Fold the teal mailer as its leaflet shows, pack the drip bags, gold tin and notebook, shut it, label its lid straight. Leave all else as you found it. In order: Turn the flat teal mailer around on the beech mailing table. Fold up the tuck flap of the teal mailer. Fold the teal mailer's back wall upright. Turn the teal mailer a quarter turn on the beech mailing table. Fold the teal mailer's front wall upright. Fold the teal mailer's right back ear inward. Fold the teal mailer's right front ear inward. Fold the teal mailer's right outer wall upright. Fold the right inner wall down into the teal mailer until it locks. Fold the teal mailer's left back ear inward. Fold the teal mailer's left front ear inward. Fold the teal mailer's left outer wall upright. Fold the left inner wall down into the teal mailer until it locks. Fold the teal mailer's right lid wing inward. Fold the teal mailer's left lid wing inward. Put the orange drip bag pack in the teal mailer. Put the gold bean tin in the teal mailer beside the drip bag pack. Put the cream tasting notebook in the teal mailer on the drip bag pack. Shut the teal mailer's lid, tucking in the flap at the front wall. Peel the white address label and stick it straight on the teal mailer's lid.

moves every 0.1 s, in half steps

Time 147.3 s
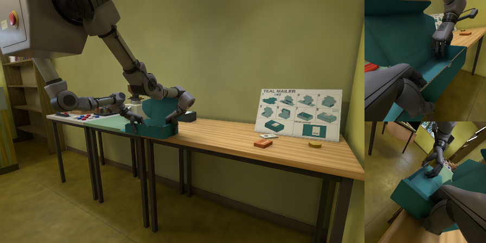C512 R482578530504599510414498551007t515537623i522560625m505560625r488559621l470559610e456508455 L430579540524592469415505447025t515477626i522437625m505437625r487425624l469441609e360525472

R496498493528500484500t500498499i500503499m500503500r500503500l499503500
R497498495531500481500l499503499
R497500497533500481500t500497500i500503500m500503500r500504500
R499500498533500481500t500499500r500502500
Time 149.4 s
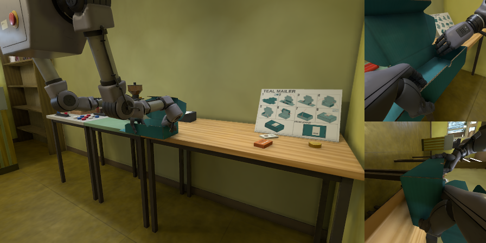C512 R484576532540562568415499552011t515536623i522562625m505562625r488560622l469559609e439526426 L430579540524592469415505447026t515478626i522437625m505437625r487426624l469441609e360525472

R499510487500500500500t500504499i500496498r500498499
R499512487t500506498i500495498m500498499r500497499
R498514489
R498518489i500495499m500497499r500497499
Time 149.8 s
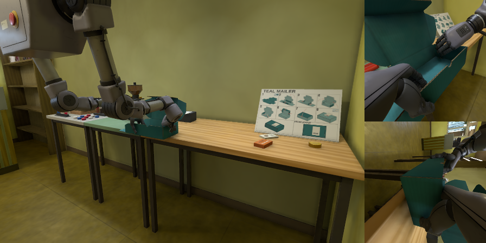C512 R484576532541562567415499553006t515539622i522560624m505561625r488560622l469559609e439526426 L430579540524592469415505447026t515478626i522437625m505437625r487426624l469441609e360525472

R499522487t501505499
R499526485
R499530485t501506498r500498499
R501532486i500495498
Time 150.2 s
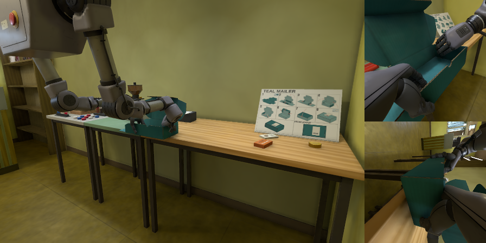C512 R484577532541563567415498553006t515539622i522559625m505560625r488560622l469559609e439525426 L430579540524592469415505447026t515478626i522437625m505437625r487427624l469441609e360525472

R502536484
R502538484r500499500
R502540484
R502542482
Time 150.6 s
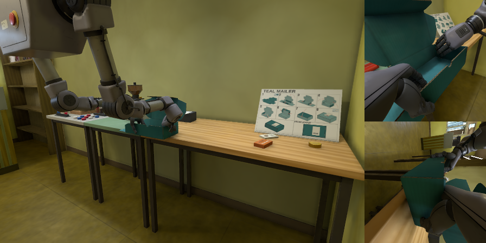C512 R484577532540564566416498554005t514539622i522559624m505560625r488560622l469560609e439525427 L430579540524592469415505447026t515478626i522437625m505437625r487427624l469441609e360525472

R504546482
R504548482
R497504493500500500500 L497504493500500500500
R497502493500500500500
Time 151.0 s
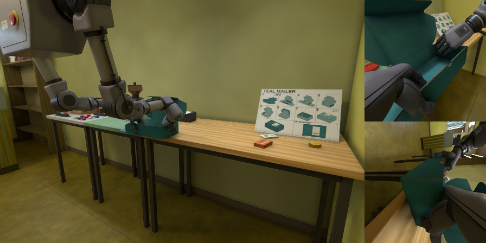C512 R484577531541567562417499555006t514539622i522559624m505560625r488560622l469560609e438525427 L429579540524592471415506448022t516474625i522437625m505437625r488436623l469441609e360525472

R496504499t503507498i500495499l500499500
Rr500498499
Rt502508498
hold
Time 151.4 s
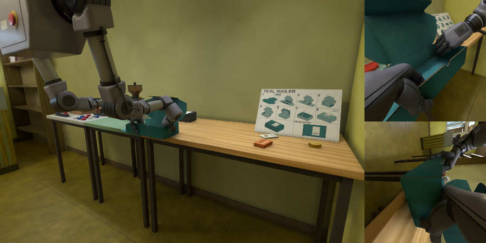C512 R484577531540566564416498555006t514538623i521558624m505559624r488559621l469559609e438525427 L429580540524592470415505447018t515470625i522437625m505437625r488442621l469441609e360525472

Rt502518493i499491497m500496499l500499500 L500500500
R499504498t503525489i499487495m500494498r500498499l500498500
Rt504525488
Rt504525488i499486494m500494497r500497499l500498499
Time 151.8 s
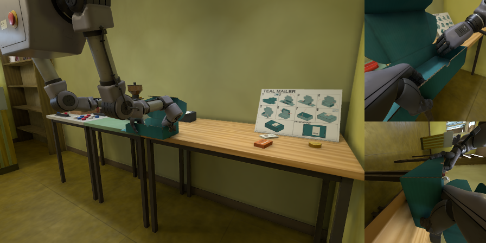C512 R484577531541565564416498555004t514539622i521558624m505558624r488559621l470558609e438525427 L429579540524592469415505447018t515470625i522437625m505437625r488442621l469441609e360525472

Rl500497499
hold
Ri499486495l500499500
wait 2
R498506500t504523490i499487495m500494498
R499508498502498499500t503520491i499489495m500495498r500498500
R499512496505498497500t503518493i499490496m500496499r500499500
R497518493t503516494i499491497
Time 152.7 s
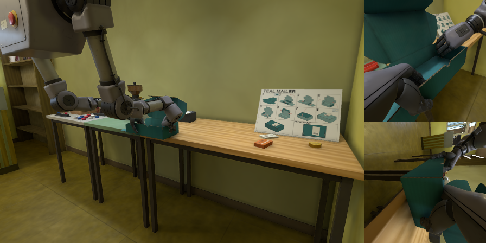C512 R484577531541564565416498555004t514539623i521558625m505558625r488559622l470559609e438525426 L429579540524592469415505447018t515470625i522437625m505437625r488442621l469441609e360525472

R498522491505498497500t503515494m500497499r500498499
R498528491507498496500t503514495m500496498
R498532489i499492497
R499536487505496495500t503513495
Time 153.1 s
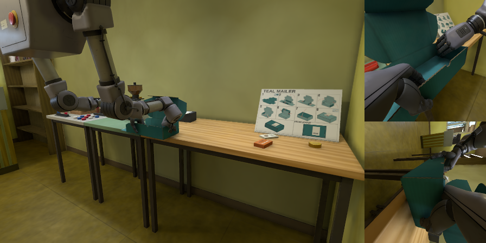C512 R484577531542563565417498556004t514538623i521557625m505558625r488559621l470559609e438526426 L430579540524592470415505447018t515470625i522437625m505437625r488442621l469441609e360525472

R499538487
R497542487 L497502495
R495544486m500497499
R494548484508496494500t503513496 Lt500504500i500496501m500496501r500497501l499496501
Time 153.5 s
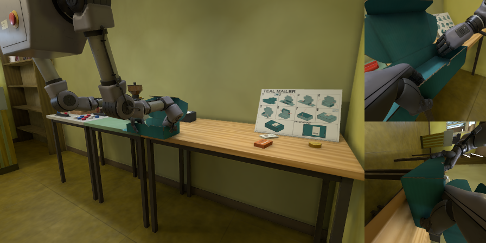C512 R485577532541565564417498556004t513538623i521557625m505558624r488559621l470558609e439525426 L430579540524592470415505447017t515469625i522437625m505436625r488442621l469441609e360525472

R494550482i499493498r500499500 Lt500499499i500500501m500500501r500500501l500499500
R497504495500500500500 Lt500525501i502481502m500483502r498483502l496480502
R497504495 Lt500529500i503471500m500472500r497464500l493468498
Lm500473499
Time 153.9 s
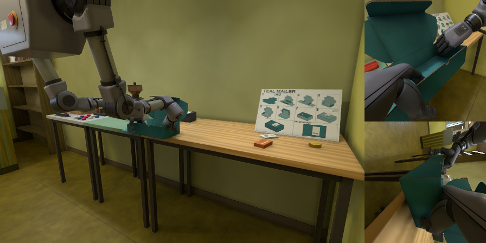C512 R486577531541567562418498557005t513538623i521557625m505558625r488559621l470558609e439525428 L429579540524592470415505447062t515492625i524415627m505416627r486421623l464416610e360525472

hold
hold
Lt500502500
Rt503512496i500494498r500498499 L495498503
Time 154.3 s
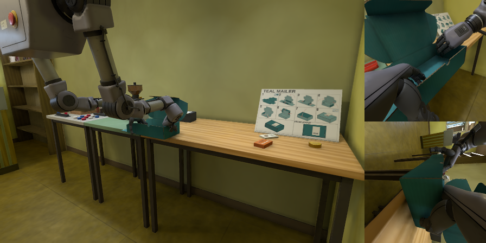C512 R485577531541565563417498556005t514538623i521557625m505558625r488559622l470558609e439525427 L429579540524592469415505447079t515500624i525406626m505406625r485406622l462407608e360525472

Rt502511496m500498499 L490496506501500502500t500502500i500498500m500498500r500498500l500498499
Ri500495498 L490490506t500502500
Rt502510497r500499500 L493482503500500500500t500502500i500498500m500498500r500498500
L495470503t500504500i500497500m500497500r500497500l499497499
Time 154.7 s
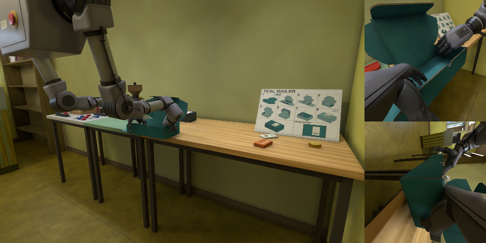C512 R485577531541565563417498556005t514538623i521557625m505558625r488559622l470558609e439525427 L428576541524592470415505447084t515502625i525404626m505404625r485404622l462405607e360525472

L493458503t500502500l500498500
L488446507499500498500t500504500i500496500m500496500r500496500l499497499
L482436514497500497500i500498500
L477438525491498496500
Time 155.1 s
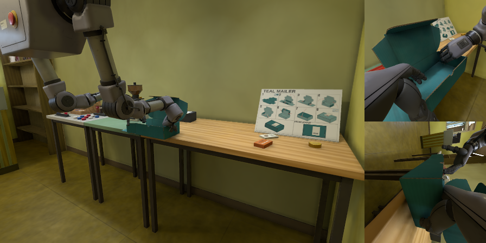C512 R485577531541565563417498556005t514538623i521557625m505558625r488559622l470558609e439525427 L425564543525592469415505447092t514507624i525400626m505400625r484400622l461402605e358525473

L474444533483496492500t501500500
L470456540476494488500
L472466547473492485500i500501500m500501500r500501500
L474472549469490482500t500498500l500501501
